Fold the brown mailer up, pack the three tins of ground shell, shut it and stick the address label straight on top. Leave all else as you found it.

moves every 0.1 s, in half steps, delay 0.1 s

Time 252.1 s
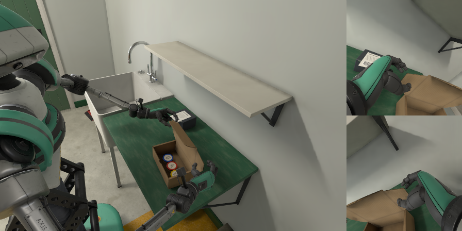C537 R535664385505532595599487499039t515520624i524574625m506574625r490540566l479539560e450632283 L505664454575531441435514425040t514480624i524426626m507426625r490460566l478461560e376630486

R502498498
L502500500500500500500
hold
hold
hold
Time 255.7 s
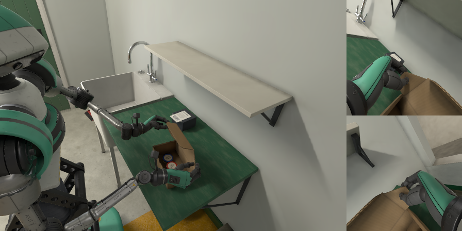C537 R527664384560526575579493439001t515539623i523554624m506557625r490540565l479539559e413663309 L500665447597526495493507401000t514461623i522448624m506445625r490460564l479461557e384644471

R474504513r500500497l501501497e479502505 L489504472
R476504515t502525488e481502506 L493506473r500500497
R478504517i496488495r500500497e488502502 L497506473m504511495r500500497l500500498
R479502520m496489494r500500497l500500498e494500499 L499504474
R481504522e501500496 L503504476t504472487m502509496r500499497l500500498
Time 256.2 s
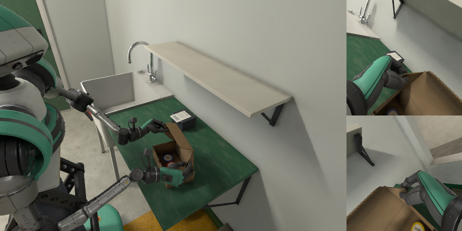C537 R521665386562526574578493438000t517540623i525552624m509552623r490540561l479540554e408663311 L497665441597525496494507400000t515461623i521449624m503449623r490460560l479460554e384646468

R483504524t502526487m497490496r500501497l500500498e504500499 L505504474t502472486m499507496l500499498
R485506526500502500500e505502507 L509504475500496500500
R484506528502504502500e504502515 L512504473498494500500
R479512525502506502500t501527486m500491495r499501499l500501499e503500508 L504512472498492500500i499513494m501507497r499499499l500499499
R473522519502504502500e501498496 L493520473498494500500
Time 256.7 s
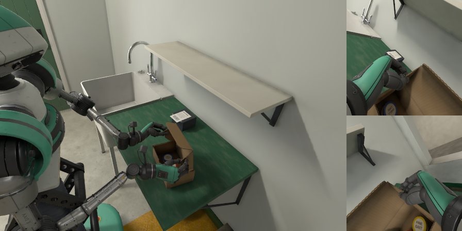C537 R517665390565525572575494434000t518539623i524554625m505553624r491541557l479540552e408663312 L498666435597525500498507400000t516461623i521447625m504449623r491459557l479459551e388649462

R470530512500500500500e496498487 L485528474498498502500
R471536508t500526487r500501499l500501499e490498487 L483532478t499472486r500498499
R475540505 L484536482
R480542501 L486538484t499473487m499511494
R484544500t500525488i495483493m499487493r500501500 L487540490e492504501
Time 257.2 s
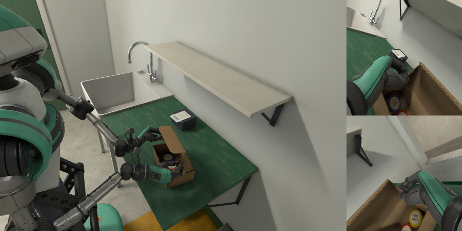C537 R511670389568523569572493431000t517540623i525556626m506555624r490542556l478541551e406663310 L493671432597524505503506400000t516461623i524445625m507446625r490457556l478458551e387651459

R490544497 L489540494e491502505
R495542495 L490536501
R499536494 L494530503
R501524496 L498520502
R502516498
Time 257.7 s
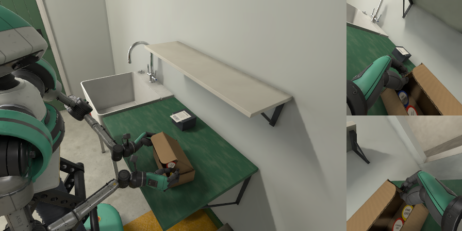C537 R508678387567523570573494432000t515540623i522555625m506554624r490543556l478542551e403662308 L489679432597524503502506400000t514461623i524446625m508447625r490457555l478458551e384652459

hold
hold
hold
R504510501499508504500t500521491i499488495m499491496 Lt501486494i498507497m498506497
R502510502501516506500t499516493i500490496m499494497e505504521 Lt500499500i500501500m500501500
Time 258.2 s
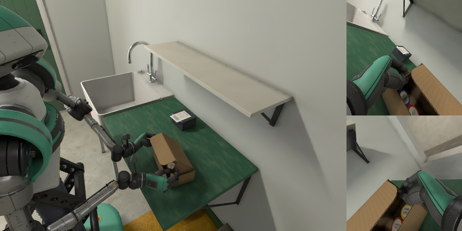C537 R508678387567524570573493432000t515540623i522555625m506554624r490543556l478542551e403662307 L489679432597524503502506400000t514461623i524447625m508447625r490457555l478458551e384652459

R501510504501522506500t499513495i500492497m500496498e513504522 Lt500501500i500499500m500499500
R501508504501520504500t498511496i499494498m500497499e513504524 L500502500t500501500i500498500m501498500
R501506504500514502500t498510496i498495498m500498499 L485498494t500501500i500498500m501497500
Rt498509497m500499499 L467492490t500502500i500497500m500497500
Rt498508497m500499499 L454490494t500509500i500491500m500490500r500502504l500501503
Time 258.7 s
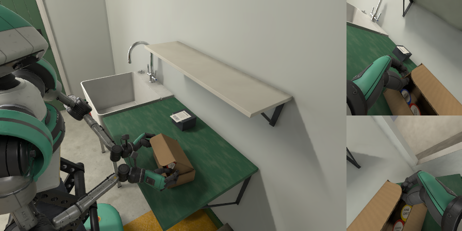C537 R508679387578524558561496421000t515539623i524554625m506553624r490543556l478542551e404663314 L486679431597525502500506400005t514464624i524443625m508444625r490457555l478458551e382652460

Rt498507498 L453488504t500514500i500485500m499485500
Ri499496499m500499500 L463486517t500518500i500482500m499482500r500502507l501502506e474490529
Rt498506498 L476482529t501519500i500482500m499481500r500500504l500501503e480484534
L483478538t501513500r500500503e481480536
Rt498507497i499495498m500498499 L484474542502502500500r500500502l500500502
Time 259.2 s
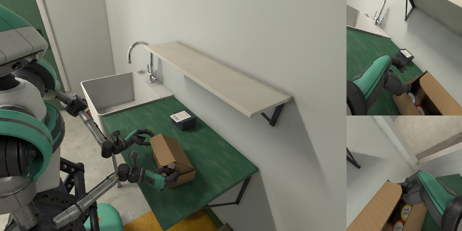C537 R508679387577524558561496421000t515539624i523554625m506554624r490543556l478542551e404664314 L478676434597525502500506400047t515484624i524422625m507422625r490459562l478460556e376651466

L491474539502516498500r500500502
Rt498507498 L500478532504532499500r500500502
L504480529504542501500m499500501r500500502l500500502
L504480529504544501500
L504480529504544499500r500501501
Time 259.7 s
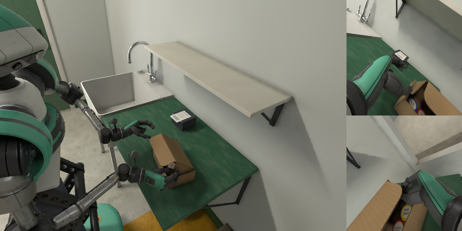C537 R509679387577524558561496421000t514539624i523554625m506554624r490543556l478542551e404664314 L476670442595525481479509403056t515489624i524418625m506418625r490459565l478460558e368641479

L507476525506544501500r500501501l501500501
L515464512510552513500
L523452495517560524500
L526450483518564529500
L527458477519558527500e524420531
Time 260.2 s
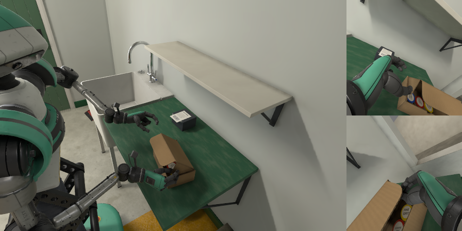C537 R508679387577524558561496421000t514539624i523554625m506554624r490543556l478542551e404664314 L479662443575537445437512423056t515489624i524418625m506418626r490460566l479460560e361623492

L525468479514546520500e535432523
L521480480510532513500e546434516
L517488480507524511500e555428511
L519488480507522511500e558424507
L523490479507522511500e561430500
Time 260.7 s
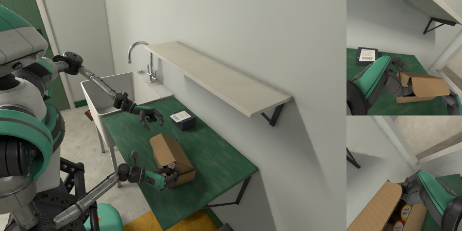C537 R509679387577524558561496421000t514539624i523554625m506554624r490543556l478542551e404663314 L482657437547552429414508449056t515489624i524418625m506418626r490460566l479460560e370605497

L526494471507518509500e568440491
L529500463505512505500e564460486
L529512459504506502500e563480482
Rt500507497m500499500 L528526457e559500479
L523532465e547514482
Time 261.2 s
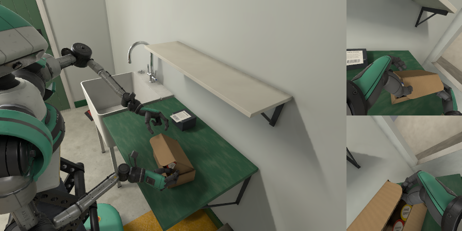C537 R509679387577524558561496421000t514539624i523554625m506554624r490543556l478542551e404663314 L488658428535557426409505460056t515489624i524418625m506418626r490460566l479460560e385593495

L513532477
L505524495
L500512500
hold
Lt499500501
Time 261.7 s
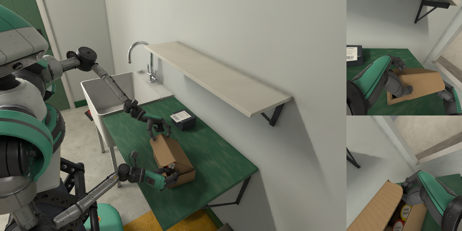C537 R509679387577524558561496421000t515539623i523554625m506554625r490543556l478542551e404664314 L491664425536558426409504459056t516489624i524418625m506418626r490460566l479460560e391597492

hold
Rt499506498
Rt500503500i500498500
Rt500499500i500501500m500501500 Lt498499500
Rt500499500i500501500
Rt500498499i500502499m500502500
Rt500498500i500502500m500503500
R500500500t500495500i500505500m500506500 Lt499499499
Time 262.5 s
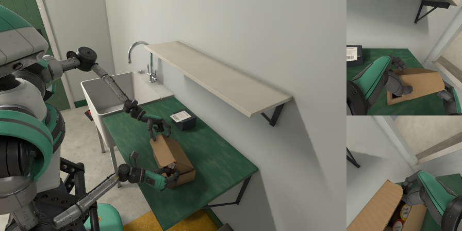C537 R509680387577525559561496421004t515537623i524556625m506555625r490543556l478542551e404664314 L491664425536558426409504459055t515489625i524418625m506418626r490460566l479460560e391597492

Rt500489501i500511501m500512501r500498504l500499501
Rt500484501i500516501m500516501r500499504l500498505
Rt500481500i500518500m500518500r500498507l500499504
Rt500480500i500519500m500519500l501499506
Rt500482500i500517500m500517500r500499505 Lt498500500
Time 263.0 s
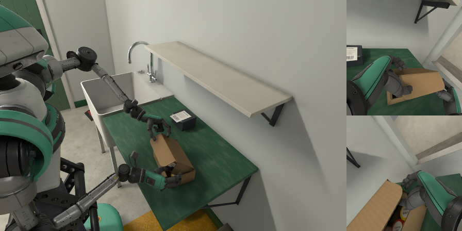C537 R509680387577525559561496421041t515519624i524575626m506575625r490541562l478540555e404664314 L491664425536558426409505459055t515488624i524418625m506418626r490460566l479460560e391597492

Rt500489500i500512500r500500502l501499504
Rr500500502l500500502
Rm500502500r500500502
Rt500499500l500500501
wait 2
R500500500
R489498493e502496482 Lt499501501
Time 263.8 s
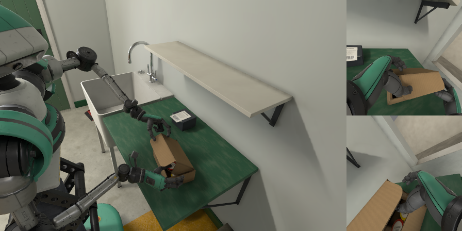C537 R509680387577525559561496421070t515504624i524589626m506589625r490540566l479539560e404664314 L491663425536558426409505459055t515488624i524418625m506418626r490460566l479460560e391597492

R474494485r499500501e494492469
R465490473
R468490466
R483490461r500500499
R501490462 Lt500500499
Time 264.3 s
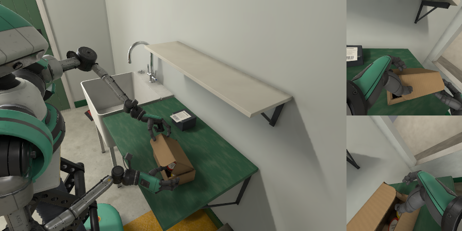C537 R503678382577525559561496421070t515504624i524589626m506589625r489540567l479539560e401662307 L491664425536558426409505459056t514489625i524418625m506418626r490460566l479460560e391597492

R513492459 Lt500499499
R520492458500498500500
R524492471489484505500
R527490491477464509500e547474431 Lt500499500
R529490508466450514500e577460417
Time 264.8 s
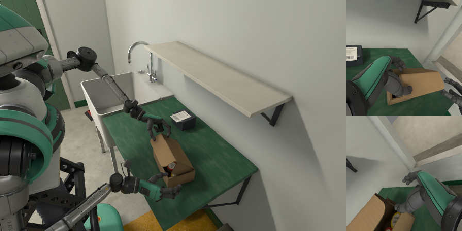C537 R505677373574527561564495424070t515504624i524589626m506589625r490540566l479539560e401659298 L491664425536558426409504459056t515489624i524418625m506418626r490460566l479460560e391597492

R531490512464444515500e600444412
R530492516462442515500e618426416
R528492518462442515500e630406428
R530492518459442517500e634394447
R530492516459442517500e627388468
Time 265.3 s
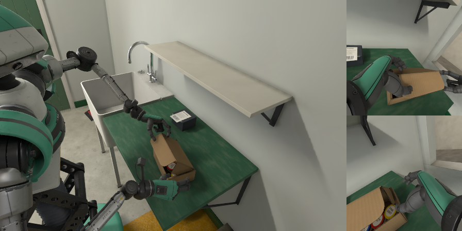C537 R511676377536556575593487465070t515504624i524589626m506589625r490540566l479539560e426644278 L491664425536558426409504459055t515489624i524418625m506418626r490460566l479460560e391597492

R530494514461442517500
R530494514462446515500
R530494516464448515500
R528494518464448515500
R520494515474460511500
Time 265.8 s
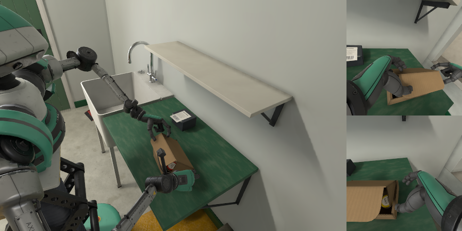C537 R517676380494581558599497515070t515504624i524589626m506589625r490540566l479539560e452621276 L491664425536558426409504459055t515489624i524418625m506418626r490460566l479460560e391597492

R507496511487478506500
hold
hold
hold
R488512515500502500500
